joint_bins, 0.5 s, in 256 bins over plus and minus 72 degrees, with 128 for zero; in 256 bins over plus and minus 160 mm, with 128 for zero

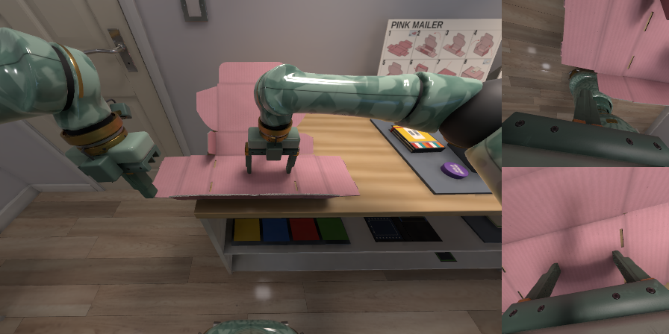R joints 112 21 -94 98 128 -106 110, 516 -49 865, 1 0 -100, 0 -100 0, 96. L joints 115 58 -84 129 146 -113 108, 404 204 925, -9 -12 -99, -3 -99 12, 0. Torso joints 179. Base. Head 0 49. Camera 218 1 1208, 66 0 -75, 0 -100 0

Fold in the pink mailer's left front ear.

128 128 128 128 128 128 128 223 113 122 135 134 101 146 133 0 127 128 128 128 128 128
